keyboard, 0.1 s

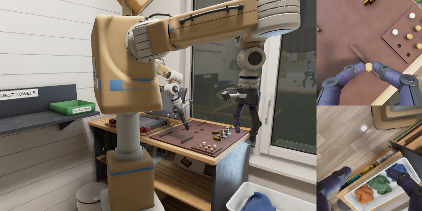R 281 218 651, 0 100 0, -17 0 99, 61, tips 0 -39 146, 0 38 147. L 161 352 1156, 38 93 5, 13 0 -99, 10, tips 0 13 146, 0 -13 146. Base. Camera 1310, 0 19 98, 100 0 0

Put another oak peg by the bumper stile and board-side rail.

R> x1 L> a14 r1 w20 i1 q7 x10 index 0 1 0
